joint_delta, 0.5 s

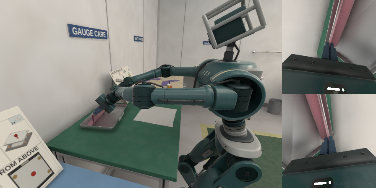R joints 88 19 -102 58 -119 40 -42, 744 -124 935, 73 11 -68, 67 11 74, 2. L joints 90 15 -105 65 -132 57 -12, 712 102 938, 73 11 -67, -67 -10 -74, 2. Torso joints 377. Base. Camera 227 753 1324, 27 -90 -33, -96 -29 -1

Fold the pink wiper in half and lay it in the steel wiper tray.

R493504495508669633390498 L476505523505681565397498 T503 B500500500
